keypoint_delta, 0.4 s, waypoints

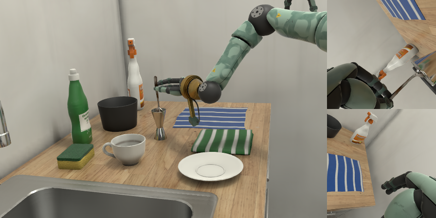R 364 54 988, 0 100 0, -47 0 88, 81, tips 13 -10 103, 18 89 104, 3 90 105. L -29 232 991, -93 8 36, -36 9 -93, 0, tips 13 -34 104, 17 -45 105, 3 -45 106. Camera 1297, -2 29 96, 100 7 0

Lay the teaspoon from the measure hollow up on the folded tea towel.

R501500500499500500499500500 L500493500499503496502502504t501492497i499504498m500504499
